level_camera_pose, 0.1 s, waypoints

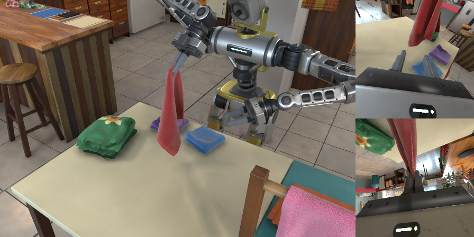R -10 446 956, -52 71 -48, 68 -1 -73, 3. L 194 636 932, -94 35 -4, -4 0 100, 46. Base. Camera 1659, 0 56 83, 100 -1 0
R498612489448571452568499427003 L548659483406535496496500600046 B500500500

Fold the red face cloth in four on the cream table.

R497612489448571453567500426002 L541659483406533507507499600046 B499500500
